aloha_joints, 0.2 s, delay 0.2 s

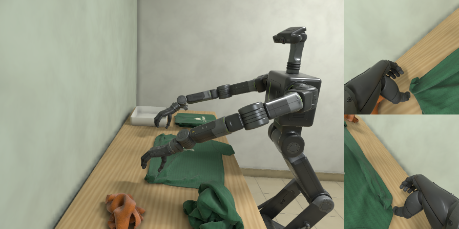R joints 65 35 -74 45 107 -31 -42, 684 -284 87, 22 12 -97, 84 48 25, 55, tips 15 12 124, 21 82 126, 4 82 125, -13 82 122, -27 84 110. L joints 83 37 -116 61 45 -17 65, 684 292 87, 25 -2 -97, -96 9 -26, 55, tips 15 -12 124, 21 -82 125, 4 -82 125, -13 -82 122, -28 -84 109. Torso joints 361. Base. Camera 572 1376 678, 3 -96 -29, -100 -4 5
[1.443, 0.644, -2.026, 1.064, 0.782, -0.292, 1.137, 0.57, 0.015, -0.012, 0.124, 0.021, -0.082, 0.125, 0.004, -0.082, 0.125, -0.013, -0.082, 0.122, -0.028, -0.084, 0.109, 1.131, 0.617, -1.284, 0.793, 1.872, -0.533, -0.740, 0.57, 0.015, 0.012, 0.124, 0.021, 0.082, 0.126, 0.004, 0.082, 0.125, -0.013, 0.082, 0.122, -0.027, 0.084, 0.110, 0.361, 0.000, 0.000, 0.000]

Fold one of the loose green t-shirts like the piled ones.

[1.500, 0.744, -2.041, 1.274, 0.729, -0.408, 1.200, 0.59, 0.015, -0.012, 0.124, 0.021, -0.082, 0.125, 0.004, -0.083, 0.125, -0.013, -0.082, 0.122, -0.028, -0.085, 0.109, 1.231, 0.801, -1.550, 1.161, 1.505, -0.415, -0.087, 0.58, 0.015, 0.011, 0.124, 0.021, 0.083, 0.126, 0.004, 0.083, 0.125, -0.013, 0.083, 0.122, -0.027, 0.086, 0.110, 0.361, 0.000, 0.000, 0.000]
